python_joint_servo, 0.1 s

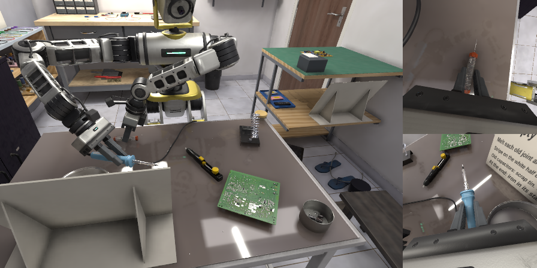R joints 102 64 -114 100 -53 40 -50, 499 -208 797, 30 64 -70, 90 -43 0, 19. L joints 102 -14 -111 87 -75 45 -3, 311 -214 744, -5 -37 -93, -99 14 0, 17. Torso joints 240. Base. Camera 1039 -83 1242, -81 17 -57, 19 98 3
right.servo_j([1.772, 1.123, -1.992, 1.745, -0.927, 0.699, -0.872])
right.gripper.move(0.019)
left.servo_j([1.779, -0.248, -1.943, 1.515, -1.312, 0.783, -0.044])
left.gripper.move(0.017)
torso.move(0.240)
base.move(0.000, 0.000, 0.000)

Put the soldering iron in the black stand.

right.gripper.move(0.000)
left.servo_j([1.772, -0.251, -1.950, 1.512, -1.318, 0.777, -0.043])
left.gripper.move(0.000)
